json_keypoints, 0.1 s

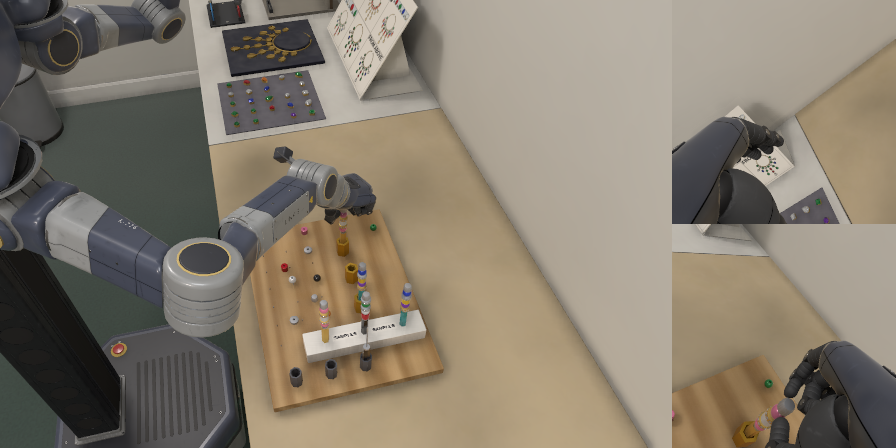R 573 -63 147, -6 14 -99, 85 53 3, 11, tips 18 29 106, 17 66 108, 7 44 74, -10 40 66, -21 39 60. L 505 339 417, 0 0 -100, -100 0 0, 96, tips 15 12 123, 21 -106 124, 4 -106 125, -13 -107 122, -28 -104 102. Base. Camera 390 -814 974, 15 65 -74, 97 -23 -1
{"right": {"points": [579.5, -80.2, 265.3, 559.8, -71.4, 146.3, 585.8, -55.0, 147.2], "thumb": [17.5, 29.0, 106.0], "index": [17.4, 65.7, 108.1], "middle": [6.6, 43.9, 73.7], "ring": [-9.7, 39.9, 65.7], "little": [-21.0, 39.4, 59.7]}, "left": {"points": [505.3, 338.9, 536.5, 447.0, 338.8, 416.7, 563.0, 338.8, 416.4], "thumb": [15.1, 12.0, 123.1], "index": [21.1, -105.7, 124.2], "middle": [4.0, -106.2, 125.3], "ring": [-12.5, -106.9, 121.5], "little": [-28.1, -104.4, 102.2]}, "base": [0.0, 0.0, 0.000]}

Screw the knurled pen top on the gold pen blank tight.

{"right": {"points": [584.7, -77.1, 266.6, 563.3, -72.6, 147.6, 585.0, -50.5, 148.6], "thumb": [17.5, 28.2, 106.3], "index": [17.3, 65.5, 108.0], "middle": [5.7, 44.1, 73.5], "ring": [-9.7, 39.9, 65.9], "little": [-21.6, 39.4, 59.1]}, "left": {"points": [505.3, 338.7, 536.7, 447.0, 338.6, 416.8, 563.0, 338.7, 416.5]}, "base": [0.1, 0.1, 0.000]}
